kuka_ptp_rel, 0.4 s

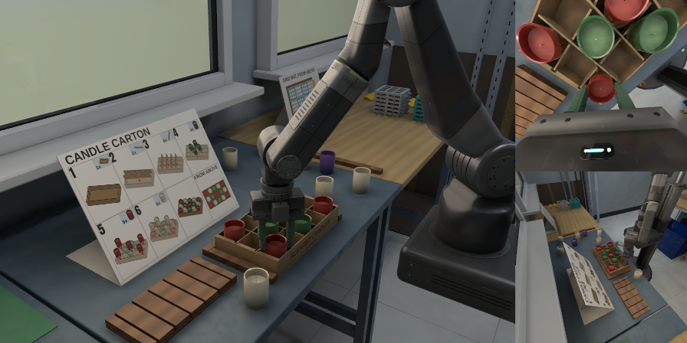R joints -45 42 102 0 35 89, 403 251 68, 0 0 -100, -69 -72 0, 49. Torso joints 482. Base. Camera -53 966 625, 53 -74 -41, -81 -58 1

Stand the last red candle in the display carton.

PTP_REL {A1 -0.13, A2 -0.01, A3 0.02, A4 -0.04, A5 0.02, A6 0.33}
GRIP(67.6)
